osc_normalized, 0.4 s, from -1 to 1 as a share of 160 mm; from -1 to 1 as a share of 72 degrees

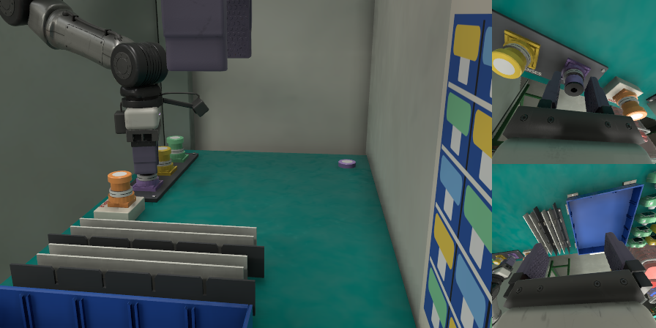R 385 -228 280, 0 0 -100, 0 -100 0, 94. L 158 211 53, 0 0 -100, 27 -96 0, 42. Base. Camera 467 -595 302, -15 95 -29, 99 16 -1

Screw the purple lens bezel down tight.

[0.000, 0.000, 0.000, 0.000, 0.000, 0.000, -1.00, 0.002, 0.001, 0.011, 0.002, -0.001, 0.658, 0.49, 0.000, 0.000, 0.000]
